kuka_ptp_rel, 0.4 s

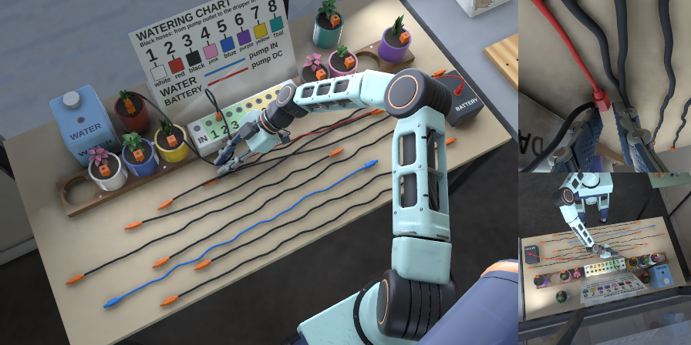R joints 36 77 40 86 8 36 -112, 576 118 27, 6 71 -70, -100 9 0, 23. Torso joints 436. Base. Camera 47 268 1200, 36 -18 -92, -45 -89 -1

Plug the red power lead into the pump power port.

PTP_REL {A1 1.16, A2 0.18, A3 -0.19, A4 -0.45, A5 -0.40, A6 1.10, A7 -0.66}
GRIP(22.3)
